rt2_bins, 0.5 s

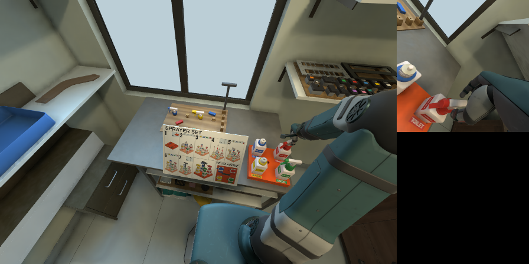R 529 -206 201, -3 -21 -98, 99 -14 0, 19, tips 15 23 124, 16 71 126, 7 43 74. Base. Camera 14 187 825, 60 11 -79, 19 -98 0

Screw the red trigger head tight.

0 128 128 128 128 128 128 243 128 135 128 128 118 128 128 128 128 128 128 128
